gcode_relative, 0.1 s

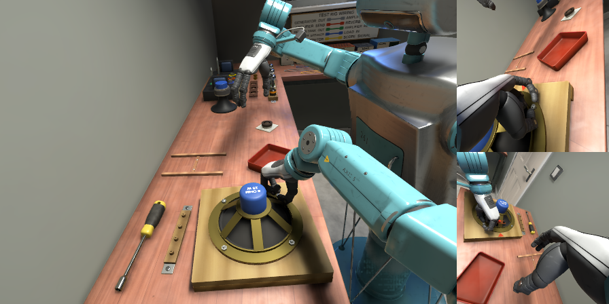R 458 -136 1063, 0 0 -100, 83 56 0, 81, tips 15 -1 124, 21 94 126, 4 95 126. L 448 81 877, 0 0 -100, -65 76 0, 0, tips 9 -37 105, 28 -57 108, 6 -44 75. Base. Camera 575 529 1310, -3 -85 -53, -99 10 -10

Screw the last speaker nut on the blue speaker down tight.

T1 G91 G1 X0.0 Y0.0 Z0.0 A0.0 B0.0 C0.0 S80.9
T2 G91 G1 X0.0 Y0.0 Z0.0 A0.0 B0.0 C0.0 S4.8
T2 M100 (thumb) 3.8 0.6 0.2
T2 M100 (index) -3.6 -0.1 0.2
